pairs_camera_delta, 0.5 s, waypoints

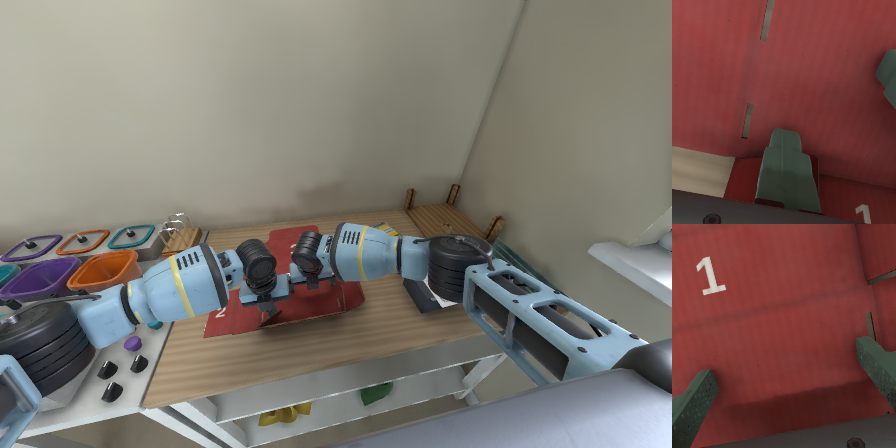R -74 191 694, -5 62 79, 98 -13 16, 110. L -175 240 615, 0 78 62, 98 -13 17, 0. Base. Camera 1450, 0 -79 -61

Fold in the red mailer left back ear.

R: position x=+1 y=+16 z=+11 rotation rx=-0.7 ry=+0.1 rz=-0.1 grip=+1 | L: position x=-79 y=-47 z=+53 rotation rx=+5.6 ry=-0.7 rz=+0.9 grip=+1 | base forward=+0 left=+0 turn_left=+0.0
